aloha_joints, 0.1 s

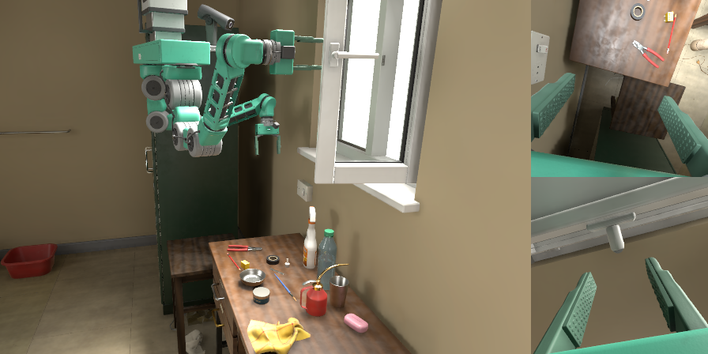R joints 89 24 56 63 114 -101 -95, 247 -757 917, 99 -15 0, 0 0 100, 60. L joints -24 1 73 37 139 139 -124, 478 -29 474, -4 -21 -98, -99 15 1, 104. Torso joints 543. Base. Camera -392 -1670 875, 45 85 -28, 89 -46 3
[-0.415, 0.023, 1.274, 0.652, 2.428, 2.432, -2.164, 1.00, 1.554, 0.415, 0.985, 1.106, 1.986, -1.771, -1.652, 0.57, 0.543, 0.000, 0.000, 0.000]

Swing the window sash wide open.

done
